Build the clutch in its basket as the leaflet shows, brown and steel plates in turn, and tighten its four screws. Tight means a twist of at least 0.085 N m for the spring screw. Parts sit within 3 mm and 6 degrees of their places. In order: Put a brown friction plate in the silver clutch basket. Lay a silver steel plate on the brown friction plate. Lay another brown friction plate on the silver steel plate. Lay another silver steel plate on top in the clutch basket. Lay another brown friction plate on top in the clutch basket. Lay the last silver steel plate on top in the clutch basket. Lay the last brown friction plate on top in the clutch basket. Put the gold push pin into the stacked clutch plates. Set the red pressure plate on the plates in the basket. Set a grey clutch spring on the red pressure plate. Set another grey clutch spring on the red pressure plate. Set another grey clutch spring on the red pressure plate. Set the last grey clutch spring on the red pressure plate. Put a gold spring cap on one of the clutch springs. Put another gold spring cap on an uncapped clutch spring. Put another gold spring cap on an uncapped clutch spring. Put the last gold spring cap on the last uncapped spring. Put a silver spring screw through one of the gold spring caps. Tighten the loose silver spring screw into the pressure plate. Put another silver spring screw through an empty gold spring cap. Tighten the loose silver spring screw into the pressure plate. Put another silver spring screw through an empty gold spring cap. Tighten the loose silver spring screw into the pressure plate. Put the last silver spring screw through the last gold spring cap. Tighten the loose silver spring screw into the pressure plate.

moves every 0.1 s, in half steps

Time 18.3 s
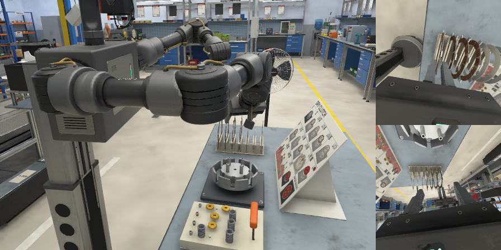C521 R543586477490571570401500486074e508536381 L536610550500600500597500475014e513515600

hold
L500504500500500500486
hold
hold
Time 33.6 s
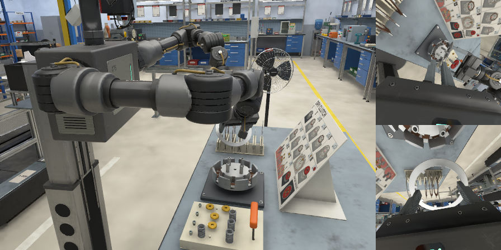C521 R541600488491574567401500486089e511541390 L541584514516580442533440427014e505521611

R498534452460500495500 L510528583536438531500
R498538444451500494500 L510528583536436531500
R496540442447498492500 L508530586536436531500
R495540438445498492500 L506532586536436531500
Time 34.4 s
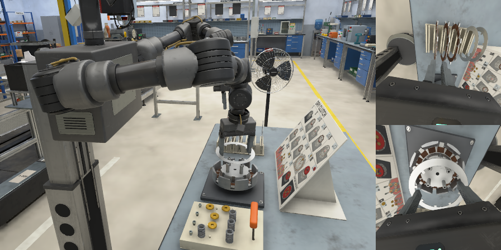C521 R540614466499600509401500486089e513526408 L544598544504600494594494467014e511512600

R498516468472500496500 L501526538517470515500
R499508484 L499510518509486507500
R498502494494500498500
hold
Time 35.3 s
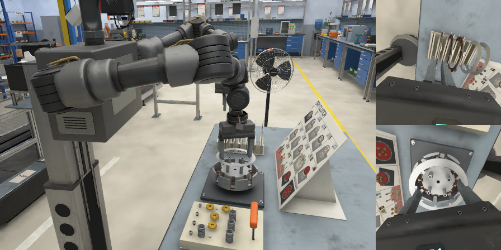C521 R540616464500600500401500486089e514525413 L544600548500600500597500475014e513512597

R500524498 L500526500
R500536500 L500536498
R500542500 L500542500
R500540500 L500542500
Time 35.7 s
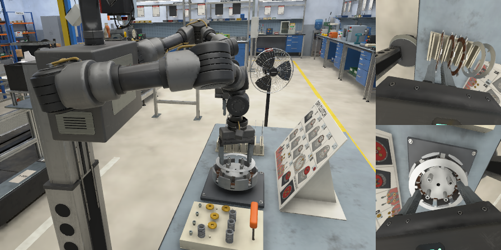C521 R540622463500600500401500486089e514529414 L544607548500600500597500475014e515516597

R500532498 L500532500
R500522498 L500522500
L500510500
R498502500500500500490 L498504500500500500486
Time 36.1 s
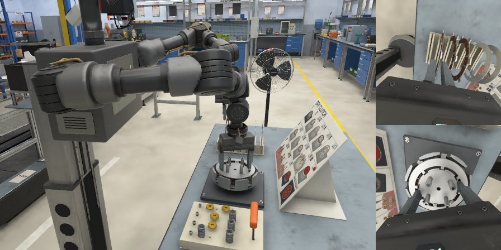C521 R540627463500600500401500486089e515533414 L544611548500600500597500475014e516519597

R500498500500500500490
R500498500500500500490
hold
hold
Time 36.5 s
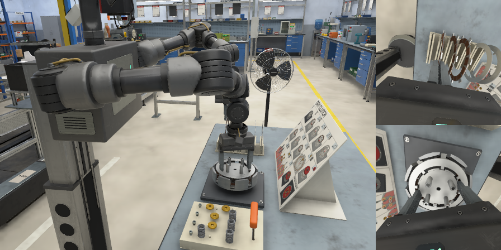C521 R540627463500600500401500486089e515533414 L544612548500600500597500475003e516519597

hold
R498500500500500500493
hold
hold
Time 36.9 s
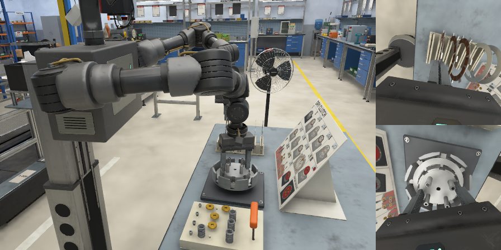C521 R540627463500600500401500486074e515533414 L544612548500600500597500475002e516519597

hold
R500498500 L500498498
R500490500 L500488496
R500478500502500500500 L499472492
R500452502506500500500 L497446484
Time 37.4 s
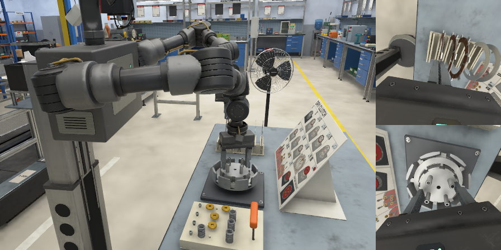C521 R540625464500600501401500486074e515532414 L544609547500600500597500475002e516518597

R500430506510500501500e492452475 L492424475e493448484
R503412514522500502500e490450453 L489416455e495430466
R503406520536500505500e487462431 L483420435e500422448
R504412528549500508500 L477434407e511432429
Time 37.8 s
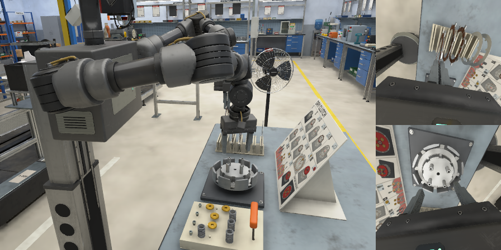C521 R541608467498599517401500486074e513524405 L541594539500600500597500475002e515507592

R506420530555500510500 L471446382
R508428531557500510500 L468454370500502500500
R509428533557500510500 L468460370498504498500
R508432531555500508500 L474468390491514493500
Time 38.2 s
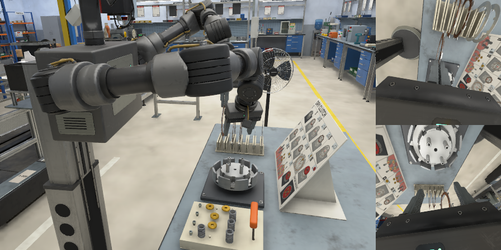C521 R542595473493586551401500486074e510527389 L536585515501600500596499473002e519498574

R506436530551500506500 L479478413483528487500e502484468
R504450522538500505500 L490490445472548478500e496508524
R501466518526500504500 L500498468466562470500e493536569
R503484512514500503500 L509506483461568465500e491562599
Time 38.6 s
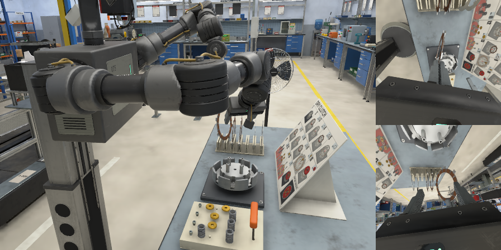C521 R543586476490572569401500486074e508533381 L534583504513597480582479447002e519498575

L513510487459570463500e484576611
L517512487459572465500e478586610
L517514485459572465500e472596606
L521514484461570465500e469598597
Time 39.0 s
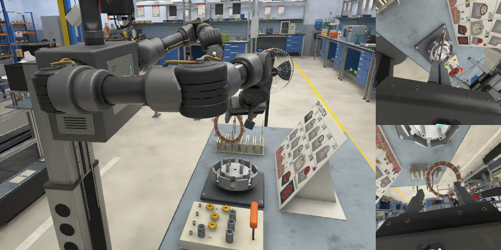C521 R543586477490571570401500486074e508534380 L537586501516584449543447427002e516514594

L523514484463562467500e472594578
L521512488470550472500e478570552
L516510493479534482500
L508504495489518491500
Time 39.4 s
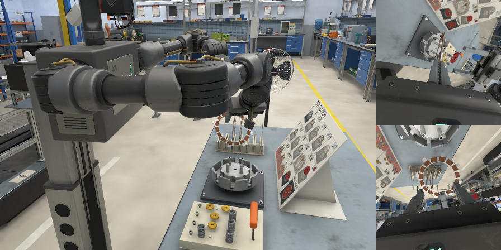C521 R543586477490571570401500486074e508534380 L540588499510572431512430429002e512527605

L502502498496506496500
hold
R498498498
hold
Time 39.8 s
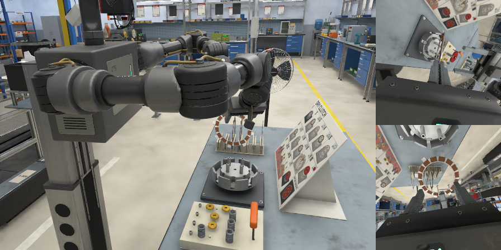C521 R543586477490571570401500486074e508534380 L540588499510571430510429430002e512528605

hold
R500500500
hold
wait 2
R499508508
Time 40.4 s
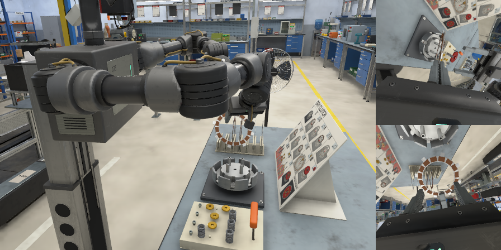C521 R543586477490571570401500486074e508534380 L540588499510571430510429430002e512528605

R497518516
R494536533
R493548545
R492556553
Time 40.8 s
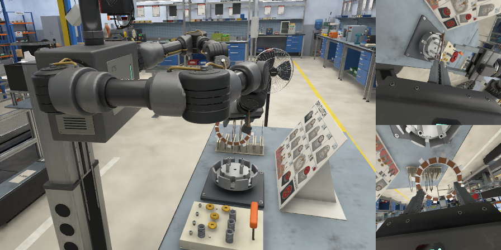C521 R542593483490571570401500486074e509538384 L540588499510571430510429430002e512528605

R492550549
R495536535
R496520520
hold
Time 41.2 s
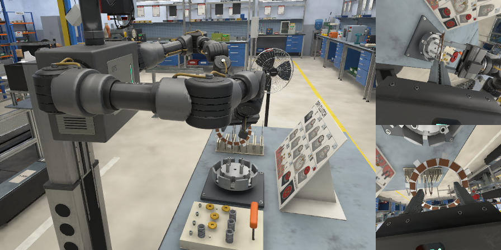C521 R542599489490571570401500486074e511543389 L540588499510571430510429430002e512528605

R498502502500500498518
hold
hold
R500500500
L500500500500500500515
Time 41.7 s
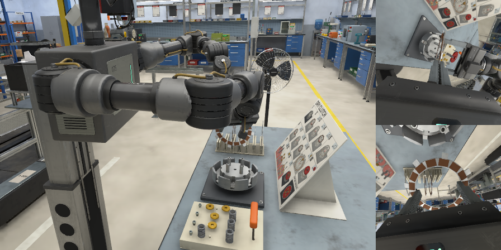C521 R541599489490571570401501486089e511543390 L540588499510571430510429430002e512528605

L500498500500500500511
hold
hold
hold
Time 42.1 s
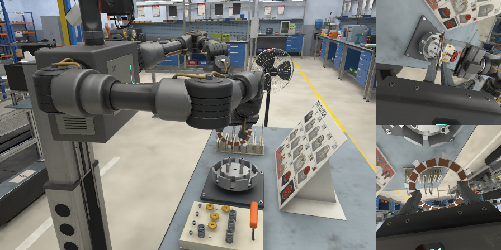C521 R542599489490571570401501486089e511543390 L540588499510571430510429430013e512528605

L497492508
L497484518
L503474536504494504500
R498500498 L512472551509484509500
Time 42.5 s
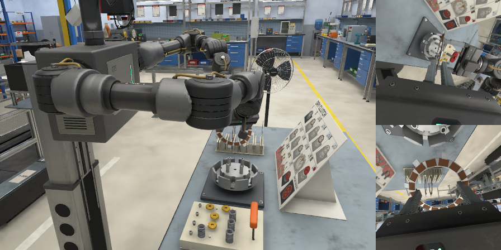C521 R542599489490571570401501486089e511543390 L541585503511572431513431429013e510527608

R497504492494500500500 L533486562517468517500
R499512484486500499500 L551506566526456522500
R500522468472500496500e505458518 L565524567532444528500
R501532454461500493500e504446528 L571532569534440532500
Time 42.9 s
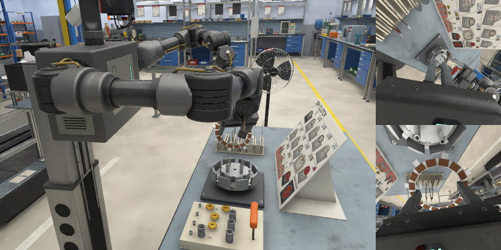C521 R541602485491579561401500486089e512540391 L550586516517584448543446428013e509522607

R498538444451500492500 L573534569537436533500e540462439
R496540442447500492500 L571534569536436531500e543460429
R498538440447500492500 L569536569536436531500
R497540438447500492500 L565542569536436531500
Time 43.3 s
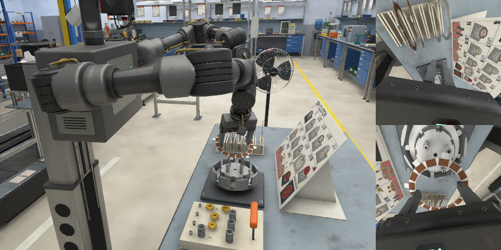C521 R541610475496594533401500486089e513530399 L564593529514596475579474444013e516515595

R499536438447500492500 L563550565536438529500
R498532442449500494500 L561556560534444528500
R499524456462500495500 L545546545526458522500
R498518470474500496500 L528528530517470515500e529504434
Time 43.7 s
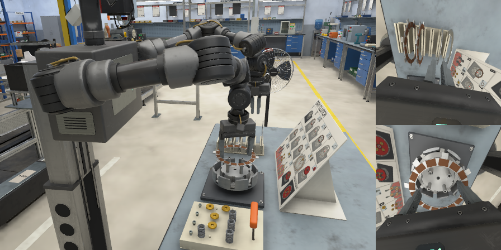C521 R540615465499600504401500486089e513525410 L574601539501600496595498470013e525517579

R499508484486500497500 L513512515511484507500
hold
hold
hold
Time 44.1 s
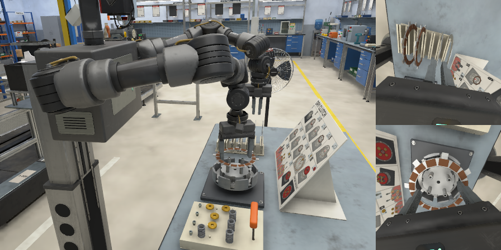C521 R540616463500600500401500486089e514525413 L575602540500600500597500475013e527516574

hold
hold
R498500500
hold
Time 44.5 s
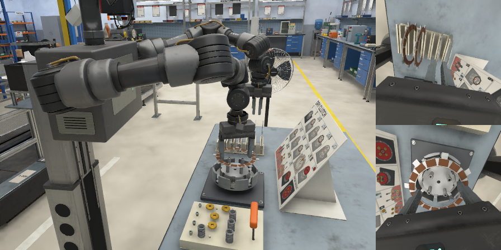C521 R540616463500600500401500486089e514525413 L575602540500600500597500475013e527516574

R498502500 L498502500
R500508502498500500500 L498508502
R502518502 L500520504500498500500
R500530502 L500532504
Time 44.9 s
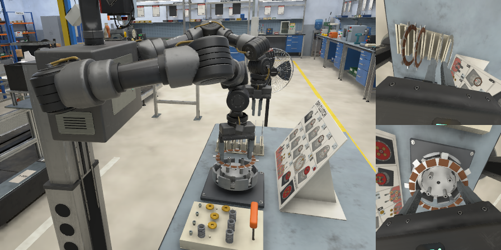C521 R540618464500600499401500486089e514526414 L575605540500600500597500475013e527517574

R500538500 L500540502
R500542500 L500542500
R500538498 L500536498
R498528498 L500528500
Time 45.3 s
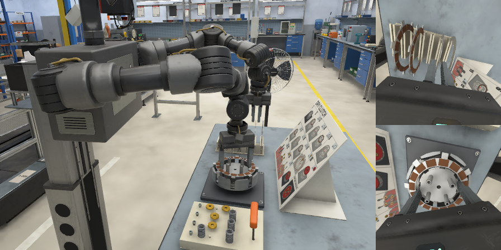C521 R540626464500600499401500486089e515531415 L575612540500600500597500476013e528522574

R498516500 L498516500
hold
R500500500500500500490 L498502498500500500486
R500498500500500500490 L500500498
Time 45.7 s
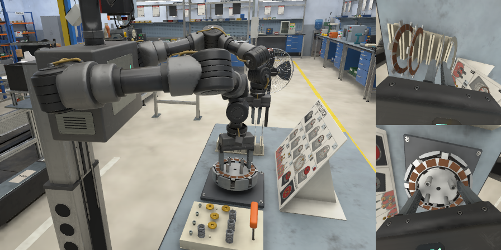C521 R540627464500600499401500486089e515533415 L575614540500600500597500476013e528523574

R500498500500500500490
R500500500500500500490
hold
hold
R498494500 L498492498
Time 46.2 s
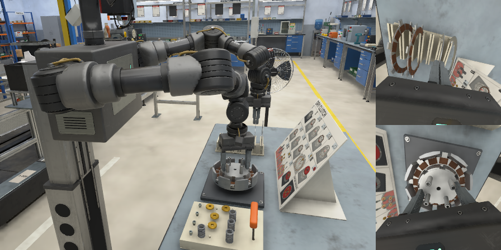C521 R540627464500600499401500486075e515533415 L575614540500600500597500476001e528523574

R498484500 L498482496
R500464502502500500500 L497458488
R500440504506500502500 L495434480
R501418508518500503500 L491416465e491444481
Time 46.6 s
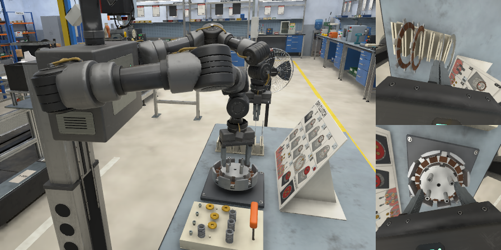C521 R540622464500600500401500485075e514529414 L575607539500600500597500476001e528520574

R503406516532502504500e489454435 L486414447e489432465
R504410524545500507500 L480426419e494436448
R506416528553500508500 L474438392e499448432
R506426530557500510500 L469452374e500452418
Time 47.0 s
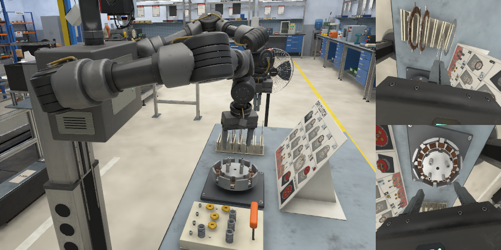C521 R541605468497597525401500486075e512523400 L571593525500600500597500476001e527508565

R506430532557500510500 L468458370500502500500e497458412
R507430534557500510500 L463462380496510494500e495466438
R506432532555500508500 L455470403487522489500e491478487
R506442526547500507500 L447480440479538482500e490494551
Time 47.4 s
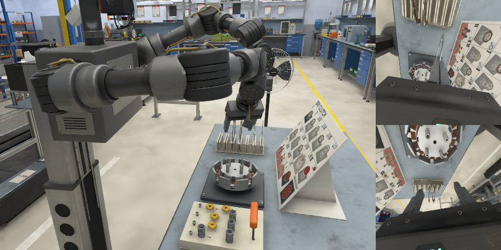C521 R543592474492581558401500486075e509529385 L564586503503600497595496470001e526502553

R504458522535500505500 L442492472468554474500
R501474516520500502500 L441500494461566467500
L442504502459572465500
R500496504 L444506502459572465500
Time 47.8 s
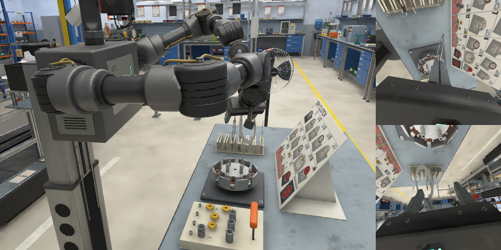C521 R543586477490571570401500486075e507533380 L553586499516595472574470440001e522505575

L446508500459572465500
L450510500459570465500
L456510499461570465500
L464510501466560470500
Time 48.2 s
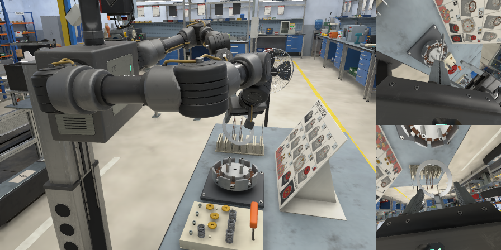C521 R543586477490571570401501486075e507533380 L544587499515580442532440427001e516519598

L474508500474544478500e472552552
L486504499485526487500e482526531
hold
L498500498498502498500
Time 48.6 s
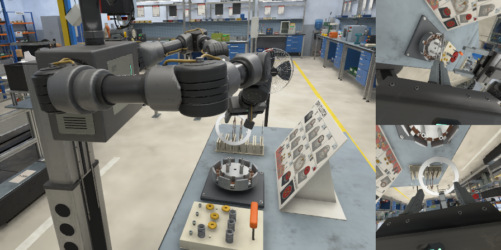C521 R543586477490571570401500486075e507533380 L540588499510571430510430430001e512526605

hold
hold
hold
hold
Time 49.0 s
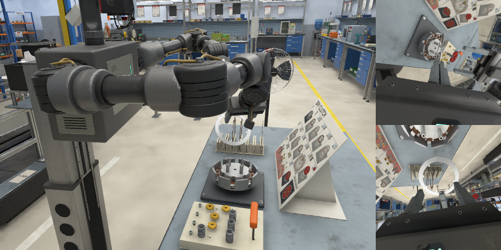C521 R543586477490571570401500486075e507533380 L540588499510571430510429430001e512526605

hold
hold
hold
R499508508
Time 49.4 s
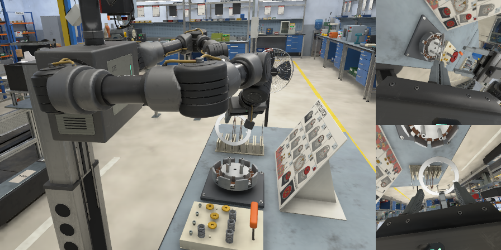C521 R543586477490571570401500486075e507533380 L540588499510571430510429430001e512526605

R495518518500500502500
R492536533502500502500
R491548547
R490554551
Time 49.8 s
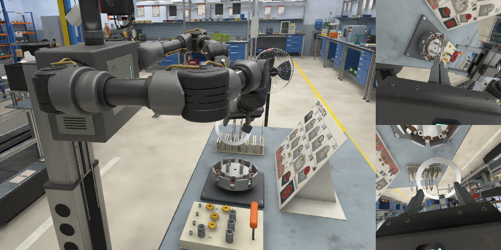C521 R542591482490570571401500486075e509538384 L540588499510571430510429430001e512526605

R492550549502500500500
R493536537
R494522523
R499508508
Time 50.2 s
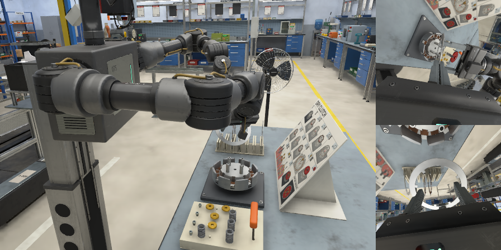C521 R541599490490569571401500486075e511544389 L540588499510571430510429430001e512526605

R498504502500500500517
R500500500
hold
hold
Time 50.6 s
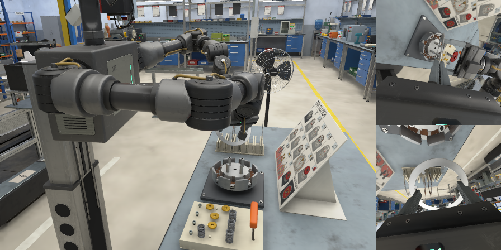C521 R541599490489569571401500486089e511544389 L540588499510571430510429430001e512526605

L500500500500500500515
L500500500500500500513
hold
hold
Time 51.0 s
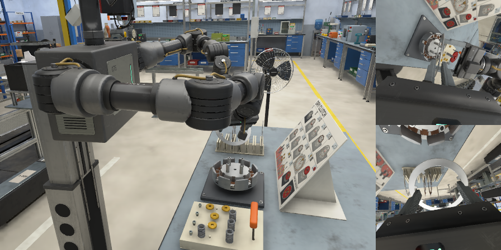C521 R541599490489569571401500486089e511544389 L540588499510571430510429430014e512526605

L498498500
L499492508
L497482518
L499474538504494504500
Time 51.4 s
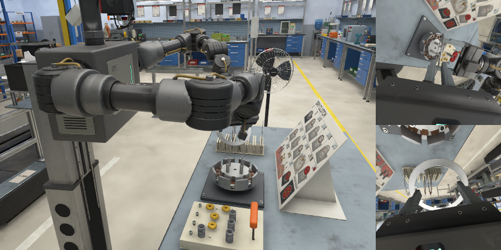C521 R541599490489569571401500486089e511544389 L540586501510571430511429430014e511526606

R498500498 L500472554509484507500
R497504492494500498500 L509484570517468515500
R499512484486500497500 L516502575526454522500
R500522468469500494500 L524518578532444530500e499458488
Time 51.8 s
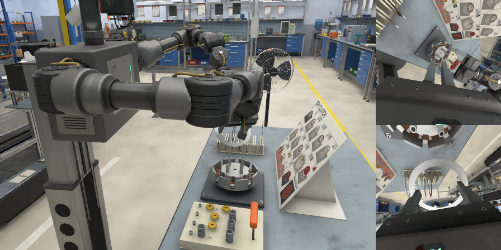C521 R541601488490574567401500486089e511543390 L542584514516580442533440427014e506521610

R499532454459500493500 L526526578534440532500e510456473
R498538442451500492500 L528530580537436533500e518456467
R497542438447500492500 L524530582537434533500e523462458
R499540438445500492500 L524532582537434533500e527468456
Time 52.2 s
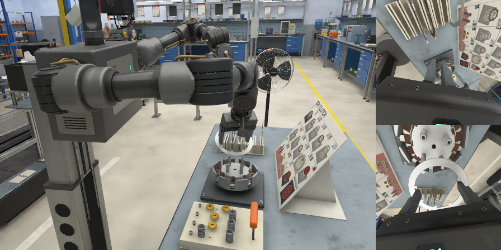C521 R540608477494591541401500486089e512533396 L547590529516594468572467438014e508514605

R499538438445500492500 L522536583536436531500e532478449
R499534438447500492500 L520546579536438531500e536488449
R500532442449500492500 L517552573534444530500e540498445
R499524454459500493500 L512542555526456522500
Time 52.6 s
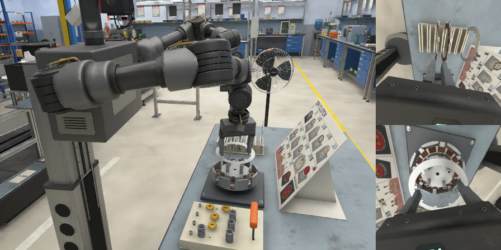C521 R540615466499600509401500486089e513527407 L551598543504600494594494466014e514511597

R498516470472500496500 L507526538519470515500
R499508484 L503510518
L500502506
R498500498498500500500
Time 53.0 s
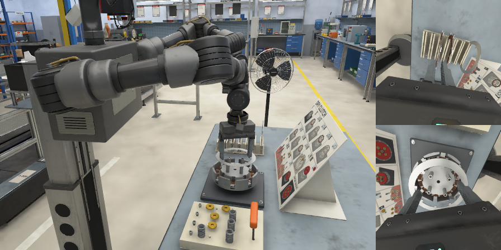C521 R540616463500600501401500486089e514526412 L552600546500600500597500475014e517512593

hold
hold
hold
hold
